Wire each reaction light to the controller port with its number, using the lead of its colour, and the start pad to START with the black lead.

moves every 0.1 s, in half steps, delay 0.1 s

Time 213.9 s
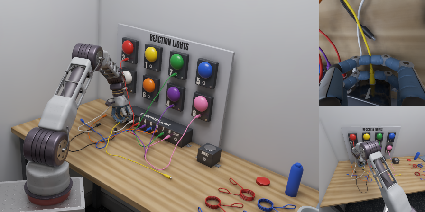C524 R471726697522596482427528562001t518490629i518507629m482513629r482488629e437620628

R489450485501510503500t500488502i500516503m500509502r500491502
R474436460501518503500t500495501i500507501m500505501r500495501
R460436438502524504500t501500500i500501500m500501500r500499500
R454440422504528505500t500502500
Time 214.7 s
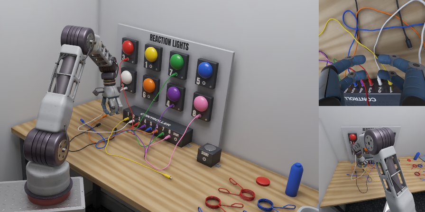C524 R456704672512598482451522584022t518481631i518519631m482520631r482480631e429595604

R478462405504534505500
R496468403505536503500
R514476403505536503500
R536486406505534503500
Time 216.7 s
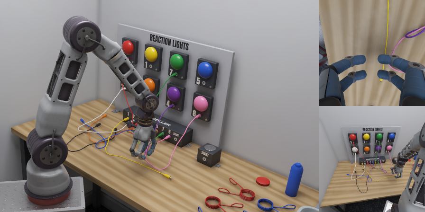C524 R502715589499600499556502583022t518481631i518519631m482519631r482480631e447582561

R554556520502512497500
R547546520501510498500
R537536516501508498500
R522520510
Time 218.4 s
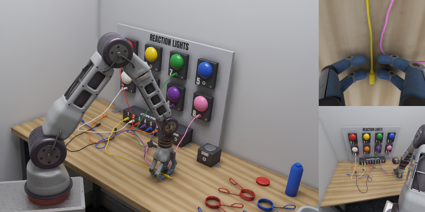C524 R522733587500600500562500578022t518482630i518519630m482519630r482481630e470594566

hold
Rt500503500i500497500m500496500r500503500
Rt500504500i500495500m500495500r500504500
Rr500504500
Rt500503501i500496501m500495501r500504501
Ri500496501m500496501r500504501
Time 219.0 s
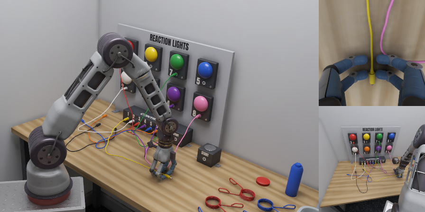C524 R522733586500600500562500578014t518485630i518515630m482514630r482484630e470594566

Rt500503500i500495500m500495500r500504500
Rt500503500i500495500m500500499r500499500
Rt500504500i500495500r500499500
Ri500495500m500501500
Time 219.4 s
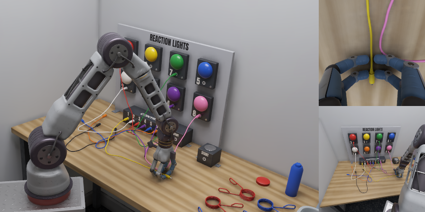C524 R522733586500600500562500578005t518489630i518510630m482512630r482486630e470594566

Rt500503500i500495500
Rt500503500i500495500
Rt500503500i500495500
Rt500504500i500495500
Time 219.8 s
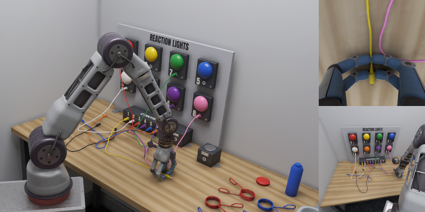C524 R522733587500600501562500578000t518491630i518507631m482513630r482486630e470594566

Rt500503498i500493496m500493497r500507497
Rt500512491i500481486m500480488r500520488
Rt500519484i500471474m500472477r500529478
R493488503498498499500t500520484i500470473m500471476r500530476
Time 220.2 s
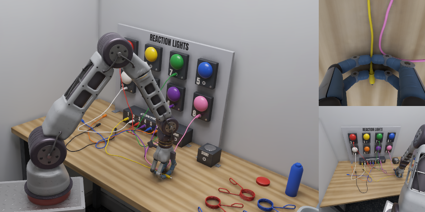C524 R522733587500600501562500578000t518493629i518506630m482510629r482488629e470594566

R486464510498494499500
R479436520498490499500i500473476
R471418528497486498500r500529478
R461414536498480496500
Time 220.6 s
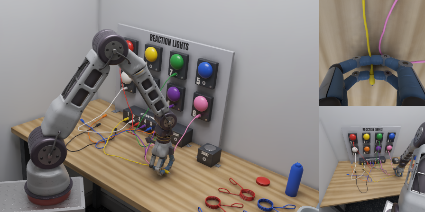C524 R519724589501600499558500581000t518495628i518503628m482510628r482489629e460588565

R454422546498474496500t501518486
R449430552496470495500
R446436557496468495500
R444438556499468494500
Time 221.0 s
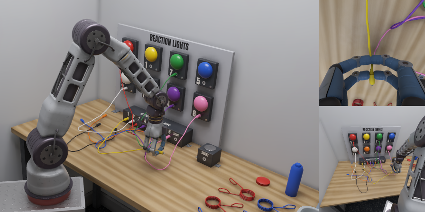C524 R509708599505600498541500591000t519495629i518504629m482510628r482489629e444581564

R446438557499468494500
R446436557499468494500
R448438559499466494500
R449438560499466494500
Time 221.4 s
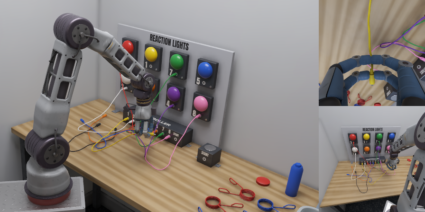C524 R498695611510599498519500598000t519495629i518504629m482510628r482489629e432578561

R453440565499468494500
R456442567500468493500
R457446570502466494500
R460446572502466494500
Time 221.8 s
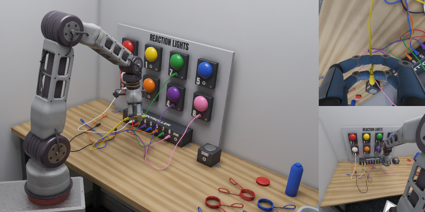C524 R488682625516599501494500600000t519495629i518504629m482510628r482489629e425577559

R463448574502468494500
R467450577502468494500
R469454581502468494500
R474456584502468494500
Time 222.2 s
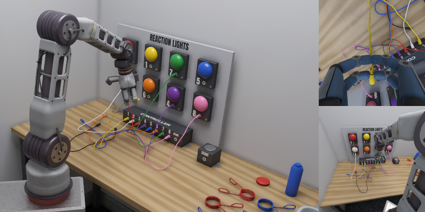C524 R481671641520598506471500596000t519495629i518504629m482510628r482489629e424577561

R478456585503466495500
R486458587503466495500
R495462589505466493500
R508468591505466493500
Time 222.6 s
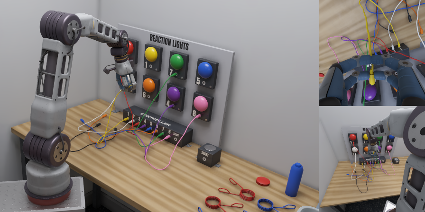C524 R477662659521597512449501586000t519495629i518504629m482510628r482489629e425579569

R525474590506466495500
R538486587505470496500
R543490578505476496500
R543494571502482497500
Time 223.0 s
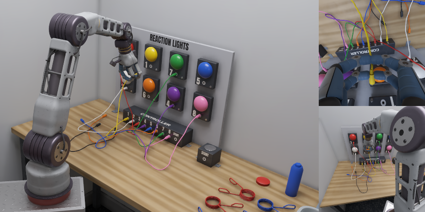C524 R482657678521596520430500572000t519495629i518504629m482510628r482489629e431584582

R543496561504486498500
R537500552504488498500
R532500542504492498500
R521502529501494498500
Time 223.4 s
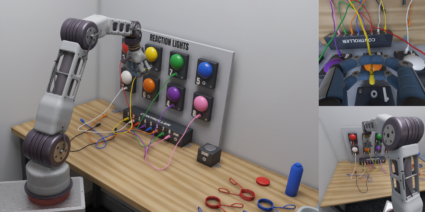C524 R491657691520595524423500564000t519495629i518504629m482510628r482489629e437589592

hold
hold
hold
hold
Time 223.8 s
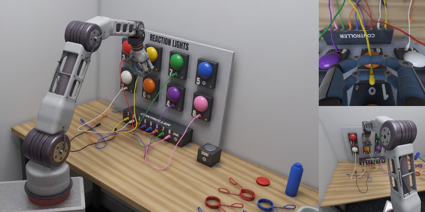C524 R493657693520595525422500563000t519495629i518504629m482510628r482489629e438590593

hold
hold
R509494511
R518490520
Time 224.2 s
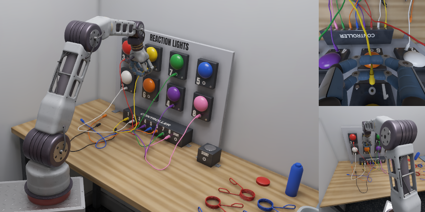C524 R493657693520595525422500563000t519495629i518504629m482510628r482489629e438590593

R518492520
R513494514
R508490510
R505484506
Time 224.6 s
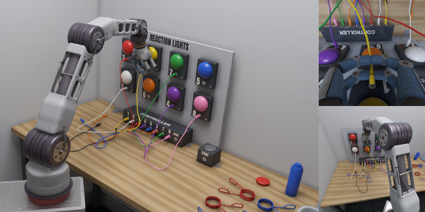C524 R496655697520595524422500563000t519495629i518504629m482510628r482489629e441593597

R505478506
R508478510m500471477
R511480512i500472475m500470476r500529476
R513482514m500470475
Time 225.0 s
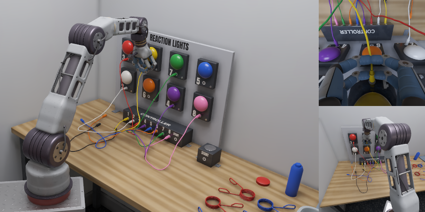C524 R496653697520595524422500563000t519495628i518504629m482511630r482488630e442594598

R509488511t500519485r500530475
R511490512
hold
R508492510
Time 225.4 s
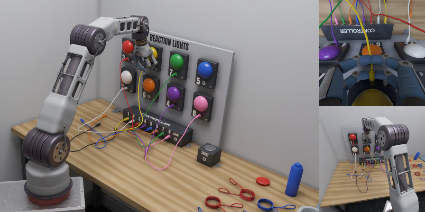C524 R497652698519595524422500563000t519495628i518504629m482511630r482488630e442595599

R502492501
R496494495
R496494492
Rm500469473
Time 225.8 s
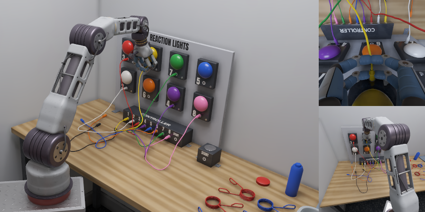C524 R497652698520595524422500563000t519495628i518504629m482511631r482489630e441594598

hold
Ri500471475
hold
hold
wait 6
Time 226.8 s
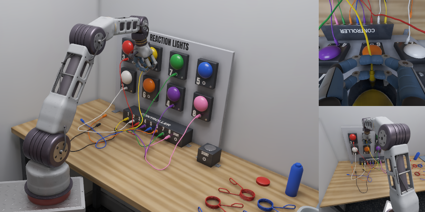C524 R497652697520595524422500563000t519495628i518504629m482511631r482489630e441594598

Ri500471474
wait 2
R501492503
R504490508
R509490511
R511492515r500530474
R511492515
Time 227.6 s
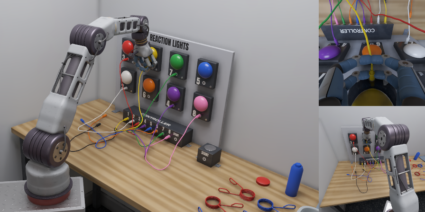C524 R497652698519595524422500563000t519495628i518504629m482511631r482488631e442595599

hold
R506492509
R502494501
R500494500
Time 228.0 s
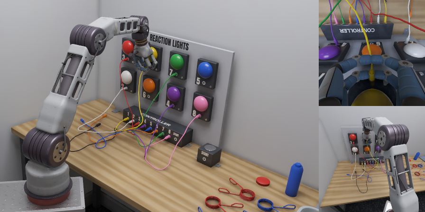C524 R497652698520595524422500563000t519495628i518504629m482511631r482488631e442595599

hold
hold
R508494506t499518486i500472475m500470474r500529475
R510494510t499509493i500483486m500480484r500520485
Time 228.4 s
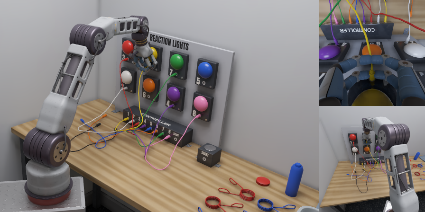C524 R497652698520595524422500563000t519495628i518504629m482511631r482489631e442594599

Rt500495500i500502498m500497496r500504496
R505492506t500487502i500514501m500508500r500493500
R491476492500496500500t500486502i500517501m500509500r500492500
R470466472498490503500t500490502i500516502m500509501r500491501
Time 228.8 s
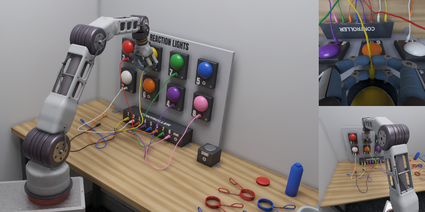C524 R497650698520595525422500562015t518483630i518514630m482516630r482484630e442594598

R439468458496482502500t500497501i500506501m500504501r500496501
R416482452495476504500m500501500r500499500
R406490450492472504500i500498500m500499500r500501500
R406498450492470504500t500501500
